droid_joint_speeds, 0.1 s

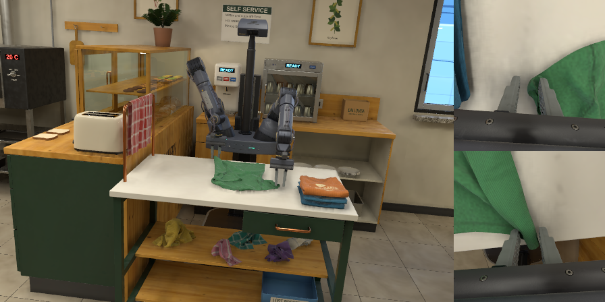R joints -3 37 10 132 -62 29 72, 317 -138 804, 0 0 -100, -2 -100 0, 26. L joints -3 64 -15 57 -8 47 0, 679 231 805, 21 0 -98, -2 -100 0, 26. Torso joints 492. Base. Camera 2509 166 1452, -96 -11 -27, -13 99 6

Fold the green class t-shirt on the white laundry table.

[0.15, -0.05, -0.09, 0.04, -0.08, -0.08, -0.14, 0.76, 0.08, 0.00, 0.02, -0.04, 0.00, 0.01, -0.07, 0.77, 0.000, 0.000, 0.000, 0.00]
